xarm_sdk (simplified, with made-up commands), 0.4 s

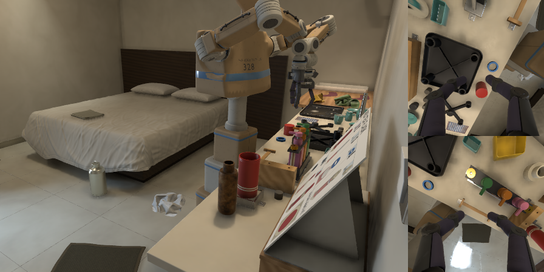R 340 -42 278, 0 0 -100, 63 -77 0, 43, tips 0 -30 146, 0 30 147. L 286 184 213, -1 0 -100, -83 -56 0, 35, tips 0 26 146, 0 -26 146. Base. Camera 858 -1225 544, -63 70 -33, 74 67 1
right.set_servo_cartesian([339.7, -41.7, 277.8, -179.9, 0.3, 39.3])
right.set_gripper_position(293)
right.move_thumb(0.0, -30.1, 146.2)
right.move_index(0.0, 29.9, 146.6)
left.set_servo_cartesian([286.4, 183.8, 213.4, 179.7, 0.1, -55.6])
left.set_gripper_position(238)
left.move_thumb(0.0, 26.3, 145.7)
left.move_index(0.0, -25.6, 146.3)
base.move(0.0, 0.0, 0.0)

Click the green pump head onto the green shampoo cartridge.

finish()
